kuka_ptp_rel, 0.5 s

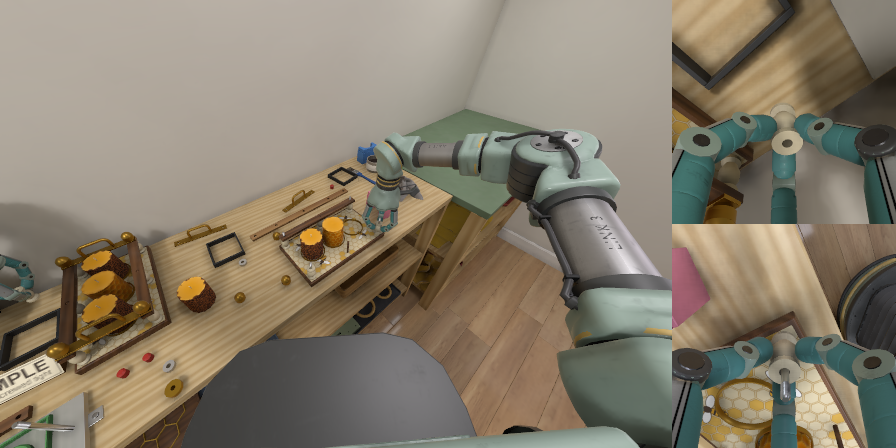R joints 97 25 -114 75 -102 86 43, 588 -169 51, -1 1 -100, -93 37 1, 20, tips 0 -18 146, 15 9 146, -16 9 146. L joints 89 81 -95 63 -118 92 72, 408 713 69, 10 9 -99, -46 89 4, 15, tips 0 17 146, 13 -7 146, -13 -8 146. Torso joints 332. Base. Head -4 45. Camera 107 -2 549, 70 -5 -71, -6 -100 0

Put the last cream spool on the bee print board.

R: PTP_REL {A1 7.14, A2 2.58, A3 0.32, A4 5.00, A5 1.47, A6 5.48, A7 -0.90}
R: GRIP(30.4)
R: SET_thumb({thumb_x 0.0, thumb_y -5.9, thumb_z 0.3})
R: SET_index({index_x 4.2, index_y 2.4, index_z 0.1})
R: SET_middle({middle_x -3.3, middle_y 1.8, middle_z 0.1})
L: PTP_REL {A1 10.68, A2 1.19, A3 3.07, A4 16.23, A5 -13.04, A6 19.71, A7 2.80}
L: GRIP(0.4)
